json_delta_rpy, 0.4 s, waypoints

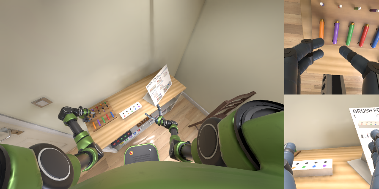R 445 -161 173, 85 45 26, 47 -88 0, 126, tips 0 -75 146, 12 74 147, -12 74 147. L 455 408 163, 0 0 -100, 47 -88 0, 26, tips 0 22 145, 12 -21 147, -12 -21 147. Base. Camera 102 -10 1006, 54 -8 -84, -15 -99 0

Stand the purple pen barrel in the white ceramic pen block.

{"right": {"position": {"x": -0.2, "y": -0.6, "z": -65.9}, "thumb": {"thumb_x": 0.0, "thumb_y": 0.1, "thumb_z": 0.0}, "index": {"index_x": 0.0, "index_y": -0.1, "index_z": 0.0}, "middle": {"middle_x": 0.0, "middle_y": -0.1, "middle_z": 0.0}}, "left": {"position": {"x": 7.4, "y": -6.0, "z": -76.6}, "rotation": {"roll": 0.0, "pitch": 0.0, "yaw": -0.2}, "thumb": {"thumb_x": 0.0, "thumb_y": 0.3, "thumb_z": 0.1}, "index": {"index_x": 0.0, "index_y": 0.3, "index_z": -0.6}, "middle": {"middle_x": 0.0, "middle_y": 0.3, "middle_z": -0.6}}, "base": {"forward": -0.1, "left": -0.2, "turn_left": 0.0}}
